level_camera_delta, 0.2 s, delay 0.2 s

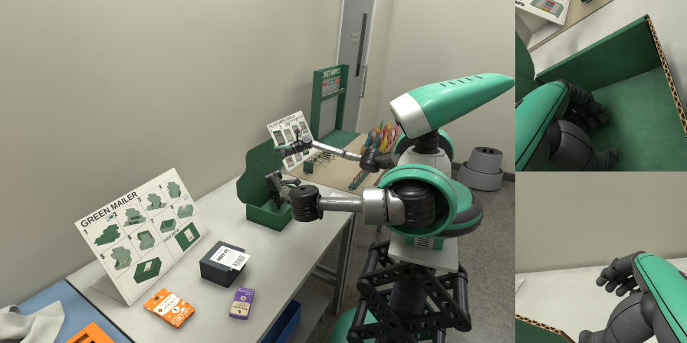R 61 609 1368, -54 51 -67, -79 -2 61, 59, tips 15 9 125, 21 84 126, 4 84 125, -12 85 121, -28 87 109. L 100 742 1188, 1 100 0, -23 0 -97, 30, tips 16 -23 123, 21 -68 124, 4 -68 124, -12 -73 122, -28 -75 109. Base. Camera 758, 0 43 90, 100 1 0

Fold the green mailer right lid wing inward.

R533509440500499500501t500501500m500500500l500500500 L500515500500500500493t500493500i500499500m500498501r500499500l500499500 B500500500
